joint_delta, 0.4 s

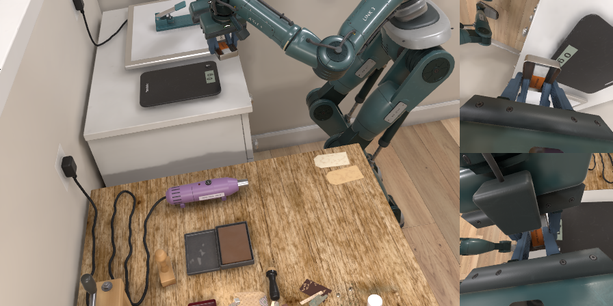R joints 81 -2 -74 55 -76 71 -52, 516 167 957, -14 64 -75, 97 22 1, 27. L joints 60 37 -40 94 78 -100 -33, 515 168 948, 9 -38 -92, 97 22 1, 54. Torso joints 342. Camera 558 1373 1628, -1 -75 -66, -98 12 -12

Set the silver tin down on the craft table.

R529509514506513526514500 L498508503500503499494490
